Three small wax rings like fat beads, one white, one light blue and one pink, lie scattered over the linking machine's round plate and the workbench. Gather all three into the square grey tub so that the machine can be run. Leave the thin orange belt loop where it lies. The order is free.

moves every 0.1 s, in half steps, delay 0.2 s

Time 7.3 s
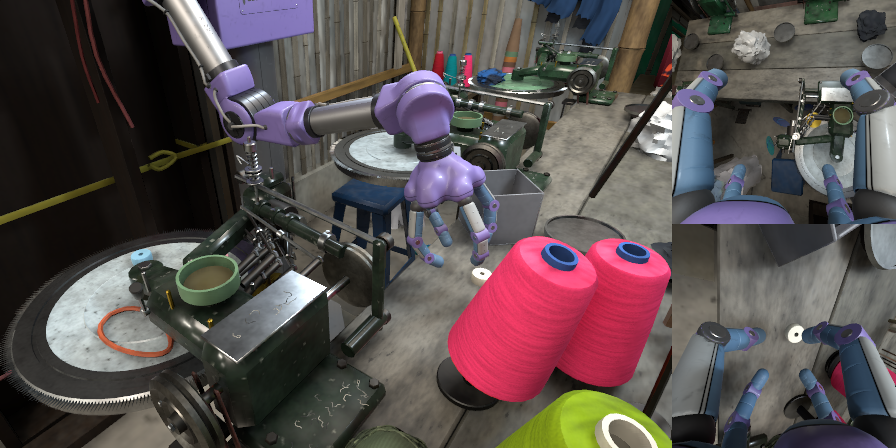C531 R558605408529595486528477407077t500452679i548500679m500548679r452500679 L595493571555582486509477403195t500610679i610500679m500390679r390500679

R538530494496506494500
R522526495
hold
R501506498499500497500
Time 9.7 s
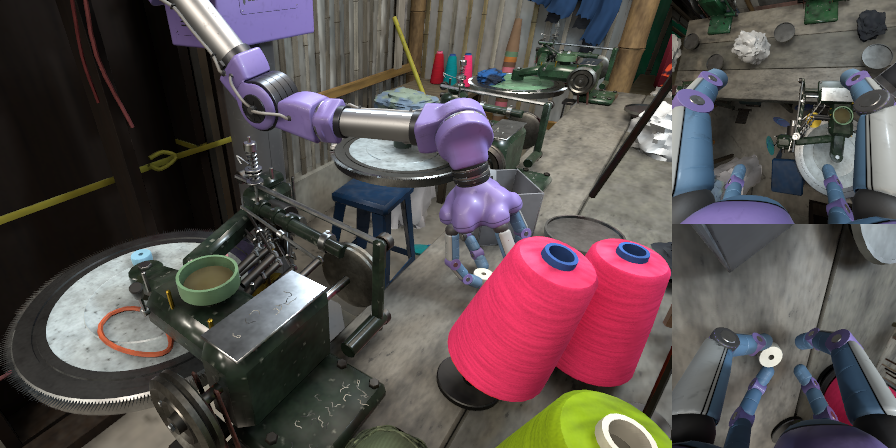C531 R571619404530594483523476406052t500463679i535500679m500535679r464501679 L595493571555582486509477403195t500610679i610500679m500390679r390500679

Rr515496493
Rt500512495i492500497m500492497r514492494
R500502500t500512495r513488495
Rr513487495
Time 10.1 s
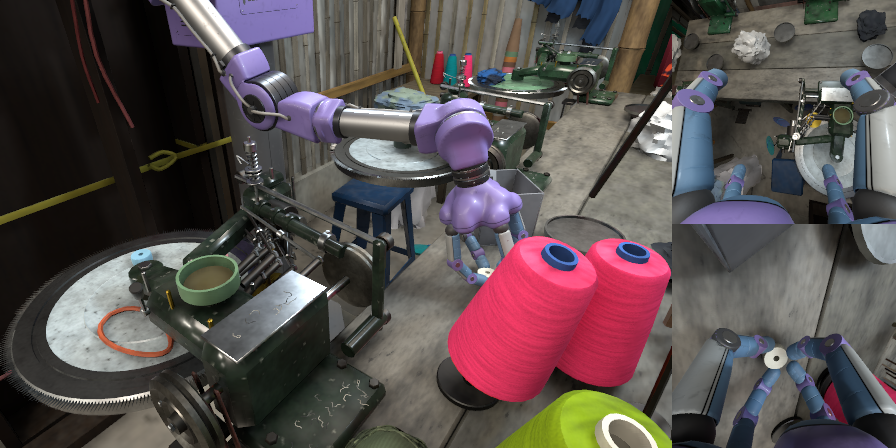C531 R571619404530594483523476406029t500469677i517500671m500517670r472507676 L595493571555582486509477403195t500610679i610500679m500390679r390500679

hold
R500500500t500509496i502500501m500502501r511486495
R500502500i504500502m500504502r509486496
Rt500508497i505500503m500505503r508486497
Rt500508497r507487497
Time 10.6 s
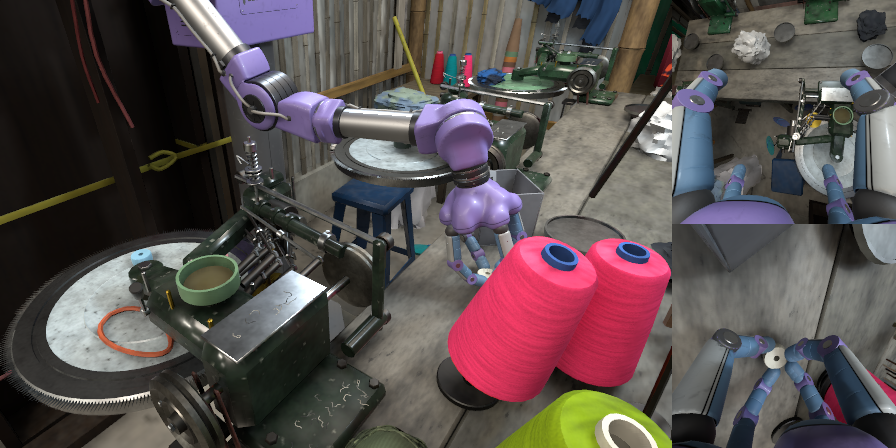C531 R571619404530594483523476406027t500469677i515500670m500515670r471507676 L595493571555582486509477403195t500610679i610500679m500390679r390500679

Rt500508497m500503502
Rt500508497i502500501r508489496
Rt500507497i503500501m500503501r508490496
Rr508491497
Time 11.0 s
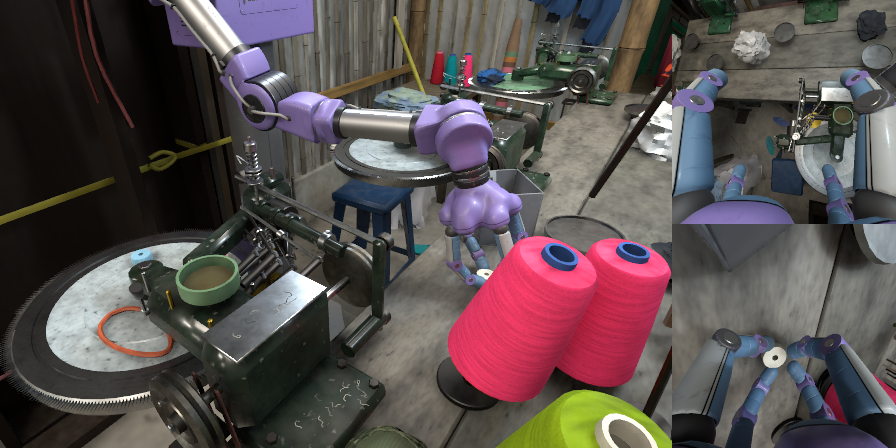C531 R571619404530594483523476406033t500468678i519500673m500520673r469504678 L595493571555582486509477403195t500610679i610500679m500390679r390500679

Rt500506497i503500501m500503501r508491497
Ri508500504m500508504
Ri505500501m500505501
Ri508500503m500508503
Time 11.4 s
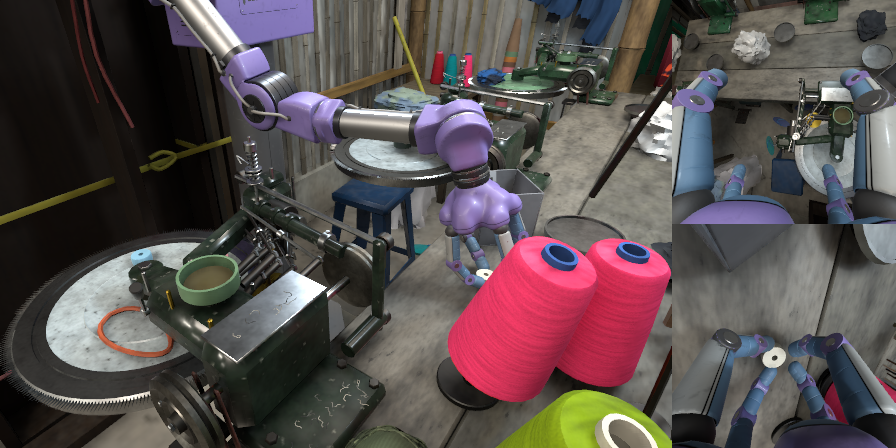C531 R571619404530594483523476406036t500468678i523500674m500523674r467503678 L595493571555582486509477403195t500610679i610500679m500390679r390500679

Ri509500503m500509503
Rr509492496
Ri509500503m500509503
Ri509500503m500509503
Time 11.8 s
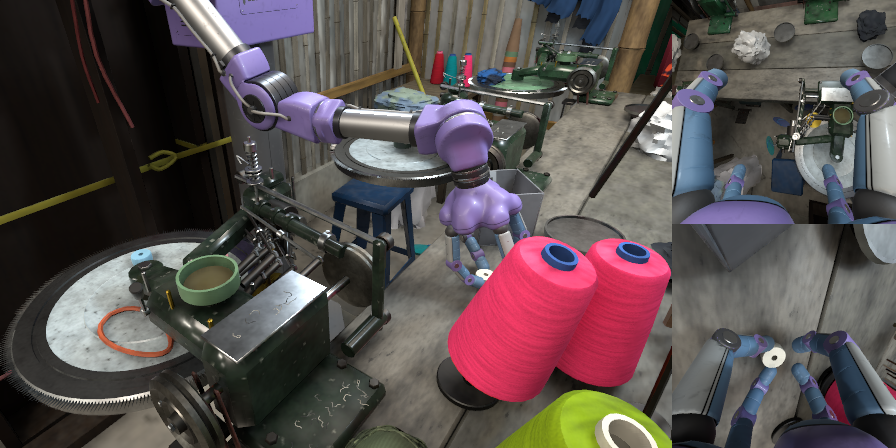C531 R571620404530594483523476406046t500467678i533500678m500533678r467503678 L595493571555582486509477403195t500610679i610500679m500390679r390500679

Rt500506498i509500503m500509503
Ri509500502m500509502
Ri509500502m500509502
Ri509500502m500509502
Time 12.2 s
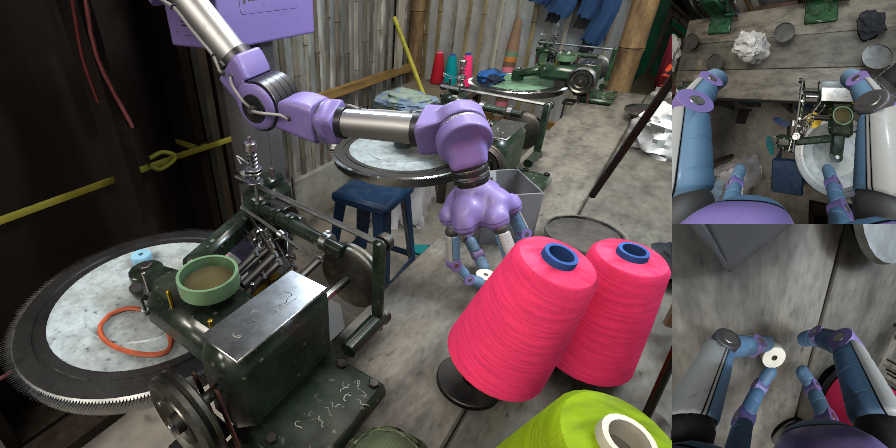C531 R571620404530594483523476406056t500467678i543500682m500543682r467503678 L595493571555582486509477403195t500610679i610500679m500390679r390500679

Ri509500502m500509502
hold
hold
R498488504i512500501m500512501
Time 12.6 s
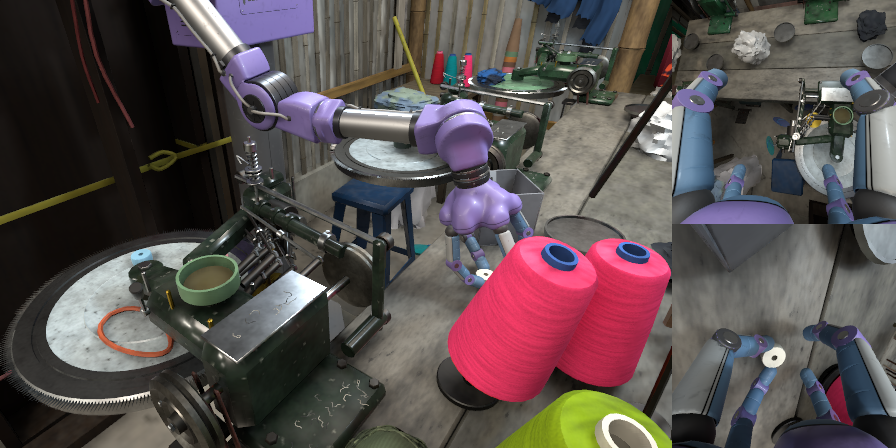C531 R571619404530594483523476406067t500467678i553500684m500554684r467503678 L595493571555582486509477403195t500610679i610500679m500390679r390500679

R498472508
R500448513i512500501m500512501
R503428517502500501500i512500500m500512500
R519416522510500502500i512500500m500512500
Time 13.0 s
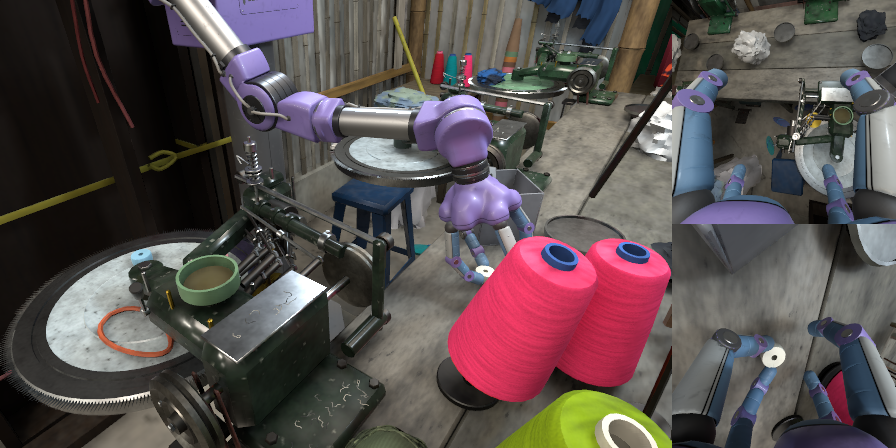C531 R571615405530594483523476406078t500467678i564500685m500565685r467503678 L595493571555582486509477403195t500610679i610500679m500390679r390500679

R535412529520502505500i512500499m500512499
R550416541522502506500
R556424550522500506500
R558436560520500505500
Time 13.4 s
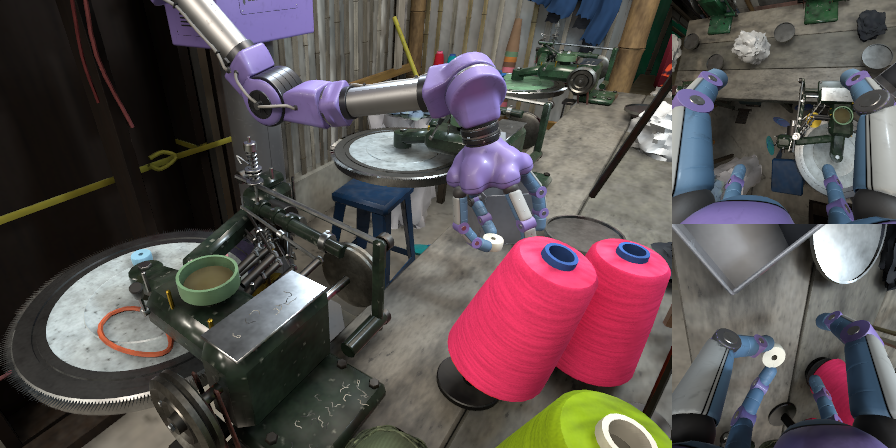C531 R574600410529595489523482404090t500467678i576500685m500577685r467503678 L595493571555582486509477403195t500610679i610500679m500390679r390500679

R559444567517502506500
R560456576517502506500
R560466579515504505500
R551486576510504502500
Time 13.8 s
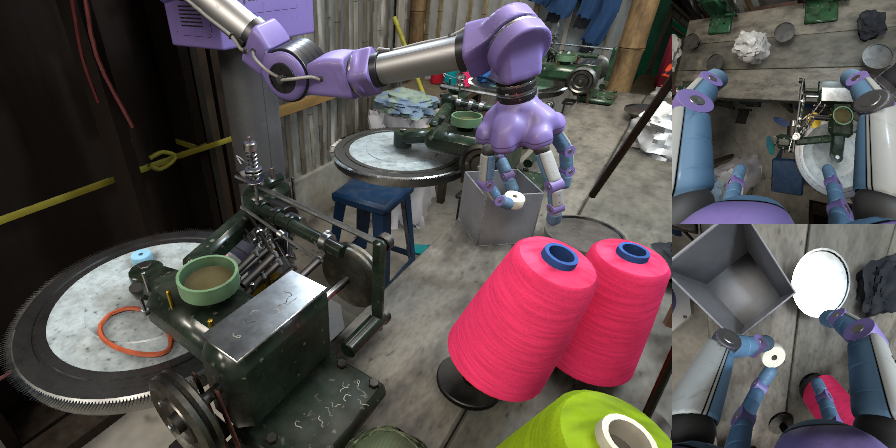C531 R588585424525597504522498403094t500467678i580500684m500581685r467503678 L595493571555582486509477403195t500610679i610500679m500390679r390500679

R541502572506504501500
R526512554502504501500
R513514533500504500500
R506510516
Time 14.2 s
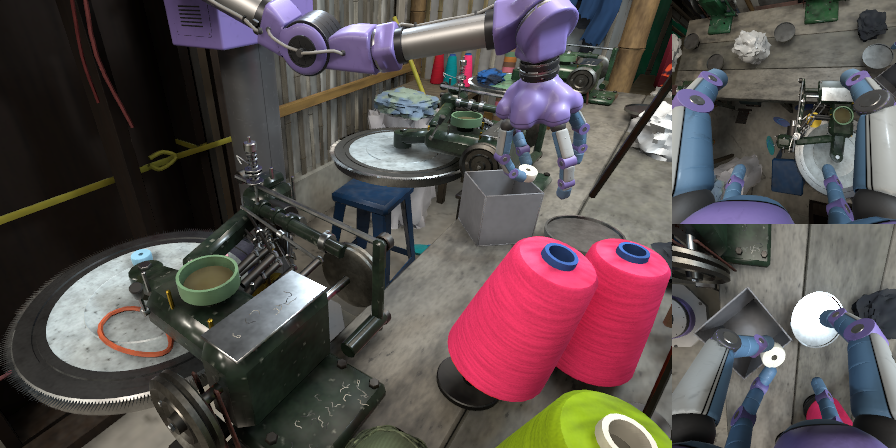C531 R598583440522597510519505402094t500467678i580500684m500581685r468503678 L595493571555582486509477403195t500610679i610500679m500390679r390500679

hold
R500500500
hold
hold
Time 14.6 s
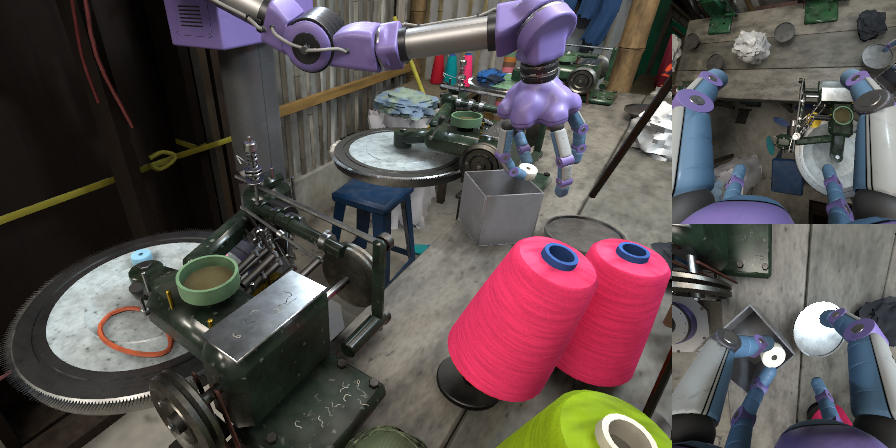C531 R599585443523597509518505402094t500467678i580500684m500581685r467503678 L595493571555582486509477403195t500610679i610500679m500390679r390500679

R500508500
R500518500
R497530501
R499536502
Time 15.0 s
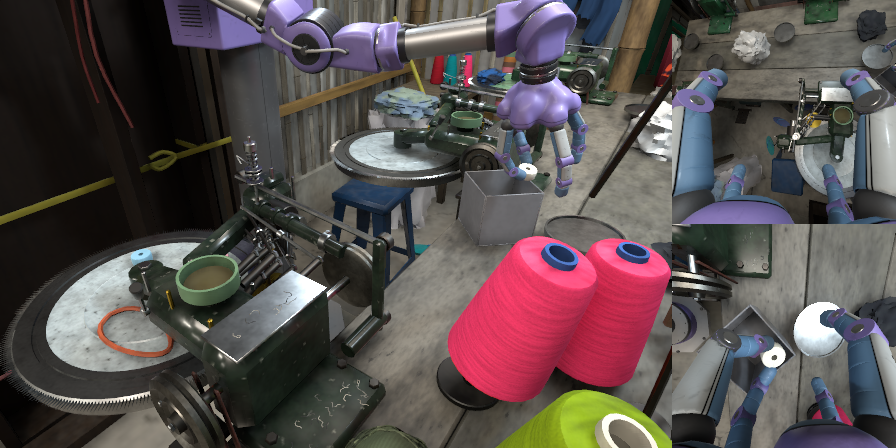C531 R599586443523597509518505402094t500467678i580500684m500581685r467503678 L595493571555582486509477403195t500610679i610500679m500390679r390500679

R499548502
R502556501
R500560500
R500560500
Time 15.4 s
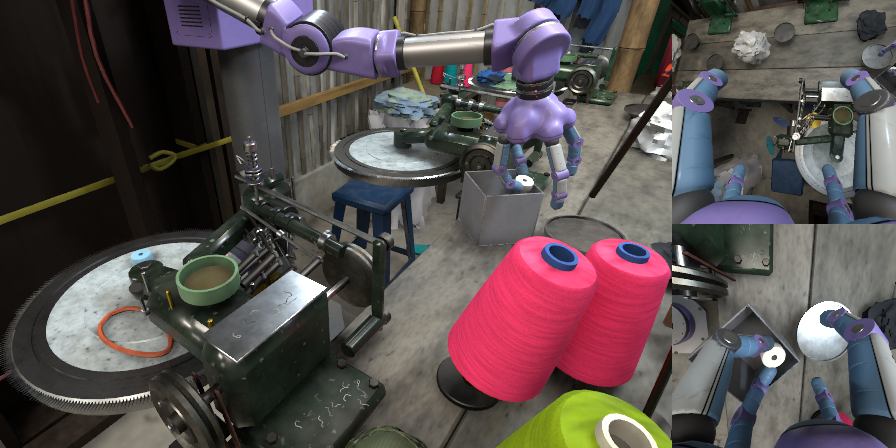C531 R599595444522597509518505402094t500467678i580500684m500581685r467503678 L595493571555582486509477403195t500610679i610500679m500390679r390500679

R499560502
R501558503
R501546503
R501530503
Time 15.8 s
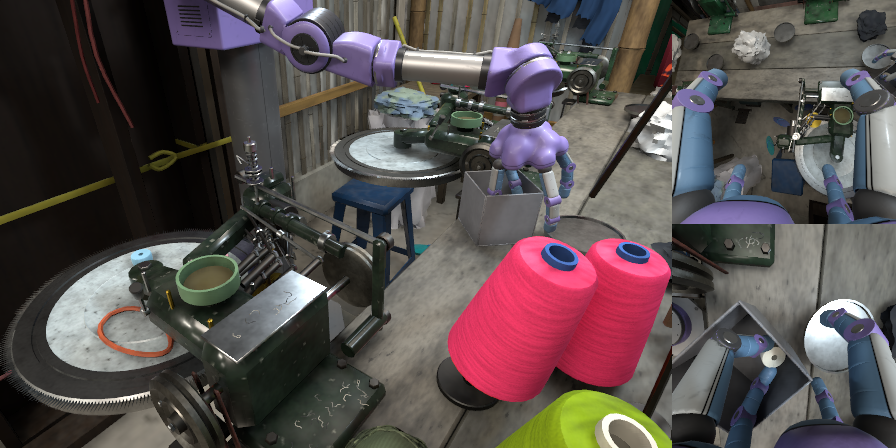C531 R598608444522597509518505402094t500467678i580500684m500581685r467503678 L595493571555582486509477403195t500610679i610500679m500390679r390500679

R500516500
hold
hold
hold
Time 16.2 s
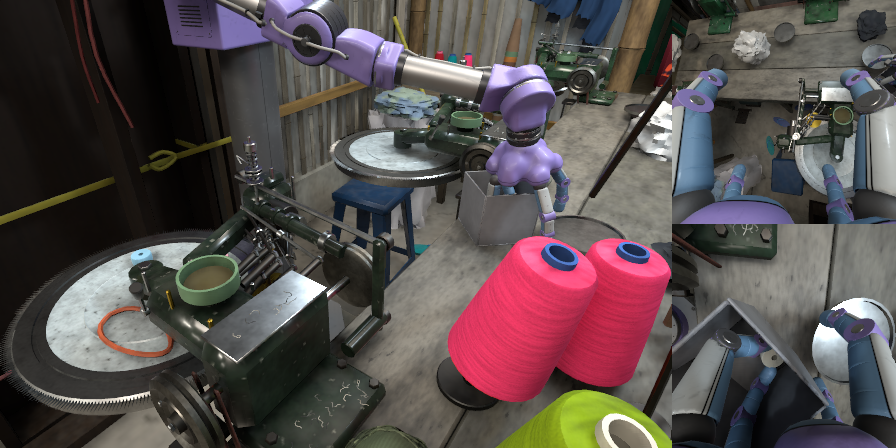C531 R598614444523597509518505402094t500467678i580500684m500581685r467503678 L595493571555582486509477403195t500610679i610500679m500390679r390500679

hold
Rt500492499i504500498m500504498r495500499
Rt500494498
Rt500494498i504500498m500504498
Rt500494500i504500498m500504498r494500500
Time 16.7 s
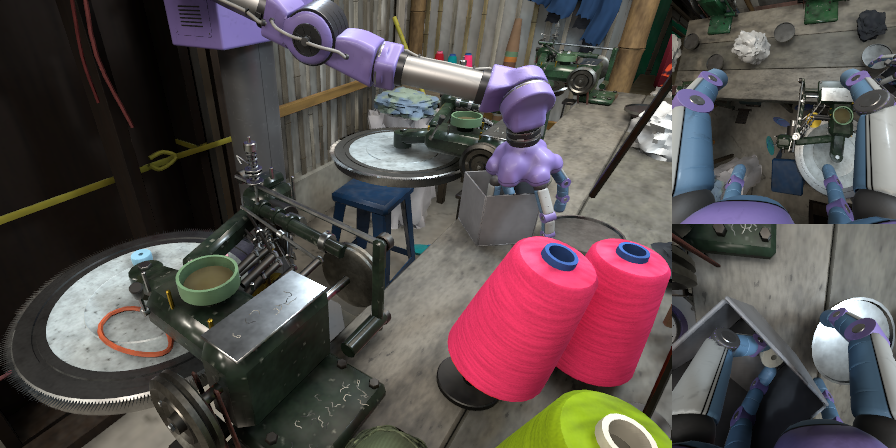C531 R599613444523597509518505402102t500462677i582500683m500583683r465502677 L595493571555582486509477403195t500610679i610500679m500390679r390500679

Rt500496502i504500498m500504498r493499501
Rt500498502i504500498m500504498r495499501
Rt500501501i501500498m500501498
Rt500501501i499500499r500499501
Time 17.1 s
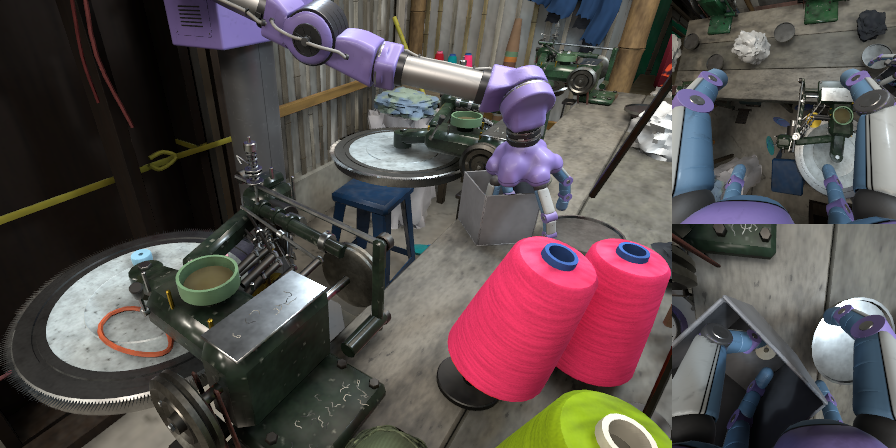C531 R599613444523597509518505402111t500457678i587500681m500588681r458502678 L595493571555582486509477403195t500610679i610500679m500390679r390500679

Ri498500499m500498499
Ri497500499m500497499
Ri497500499m500496499r500499500
hold
Ri499500500m500498500
R500492500
R500480500
R500456500
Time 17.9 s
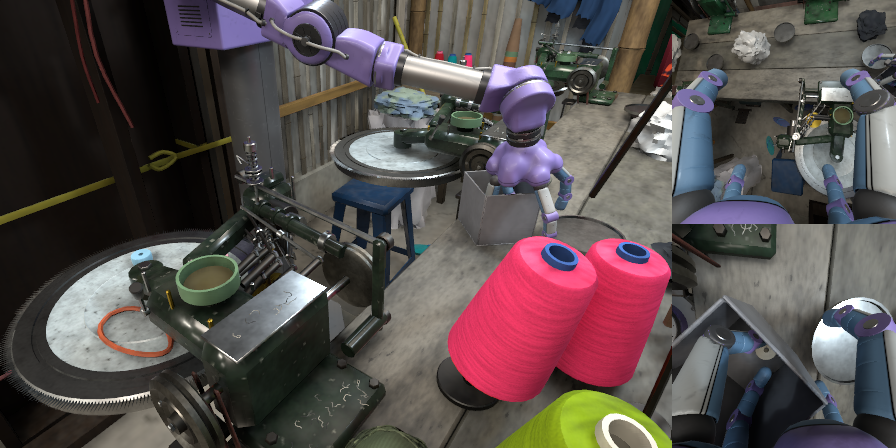C531 R598613444523597509518505402105t500458679i583500679m500583679r458500679 L595493571555582486509477403195t500610679i610500679m500390679r390500679

R501430498
R502412496
R499408497
R499420497
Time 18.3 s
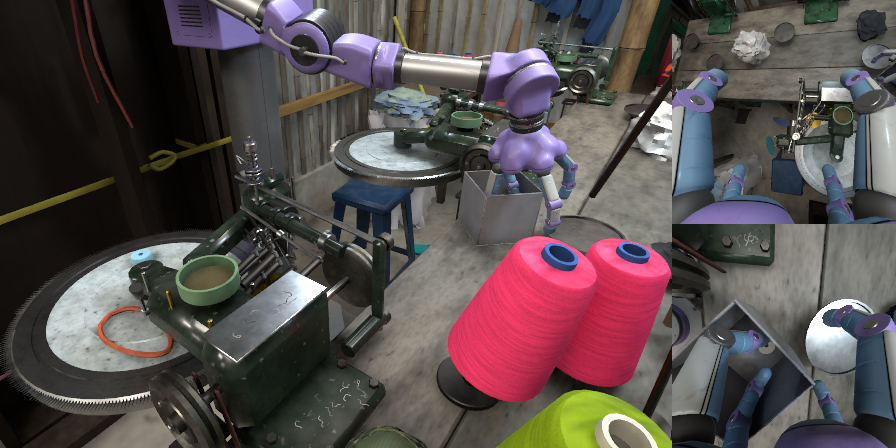C531 R599602444523597509518505402105t500458679i583500679m500582679r458500679 L595493571555582486509477403195t500610679i610500679m500390679r390500679

R499444497
R499470497
hold
R500498500
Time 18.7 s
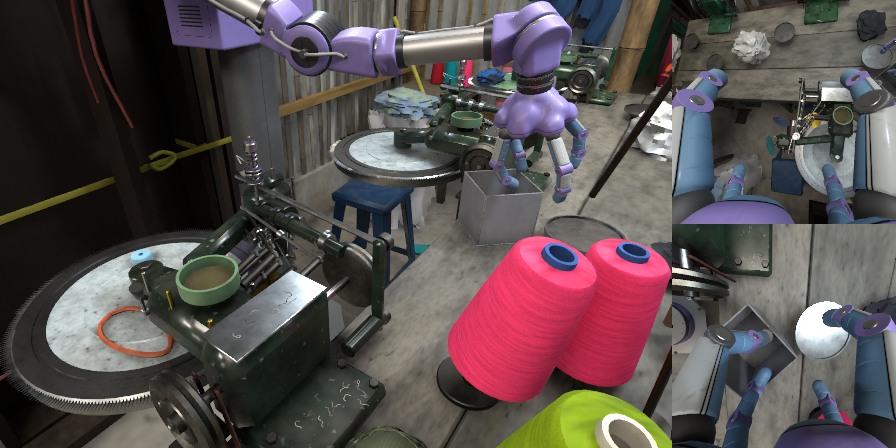C531 R599587443523597509518505402105t500458679i583500679m500582679r458500679 L595493571555582486509477403195t500610679i610500679m500390679r390500679

hold
hold
R495492487498496499500
R489482471496488498500
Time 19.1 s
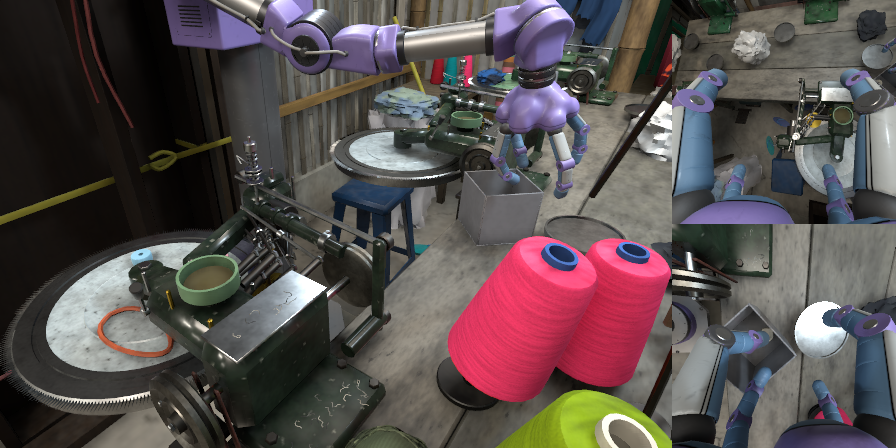C531 R599587443523597509518505402105t500458679i583500679m500582679r458500679 L595493571555582486509477403195t500610679i610500679m500390679r390500679

R478468448492478498500
R471458429488472497500
R463454419488466497500
R455454411486464498500
